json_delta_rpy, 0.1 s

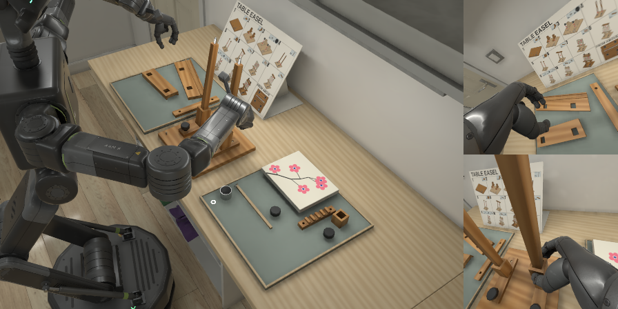R 526 -44 1014, -34 58 -74, 94 27 -22, 28, tips 15 26 124, 24 69 125, 7 69 125, -10 43 56, -22 42 51. L 405 343 1090, 0 0 -100, -87 -50 0, 32, tips 15 -23 124, 24 -70 125, 6 -70 125, -10 -40 66, -21 -39 59. Base. Camera 237 -1059 1887, 20 68 -70, 96 -28 0

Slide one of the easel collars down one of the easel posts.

{"right": {"position": {"x": -1.2, "y": -1.0, "z": -4.8}, "grip": 0.13}, "left": {"grip": 0.34}}
